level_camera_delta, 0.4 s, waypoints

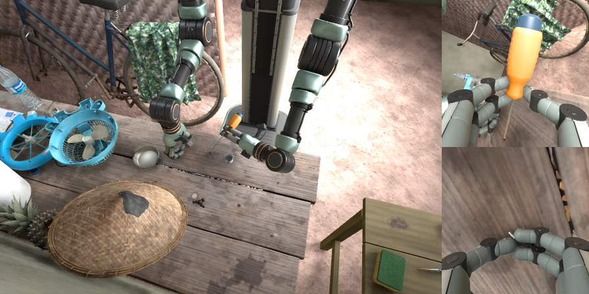R -202 795 484, 0 100 -1, -62 -1 -79, 0, tips 0 -8 129, 12 7 131, -12 4 130. L -28 745 523, -69 28 67, 47 88 11, 11, tips 0 15 144, 12 -14 146, -12 -11 146. Camera 1497, -6 85 53, 100 7 0

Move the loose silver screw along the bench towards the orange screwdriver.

R503494501503517497500t500502499i500497499m500500499 L500500500500500500489t500476488i500522490m500509497
